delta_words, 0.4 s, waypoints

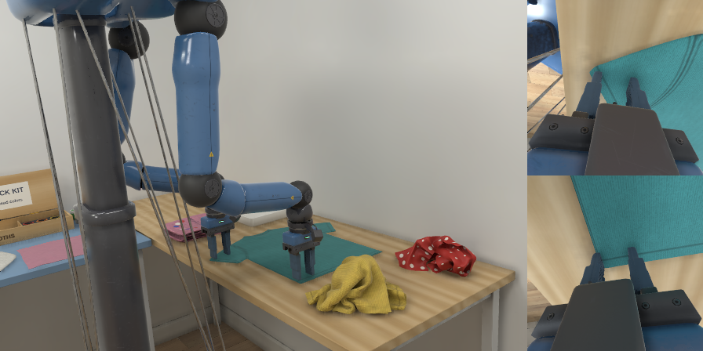R 71 545 1275, 0 100 0, 81 0 59, 37. L -179 546 1480, 0 100 0, 81 0 59, 38. Base. Camera 1368, -1 20 98, 100 7 0

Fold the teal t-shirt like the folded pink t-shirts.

R down 6 tipaway 0 L left 1 down 5 near 1 B500500500
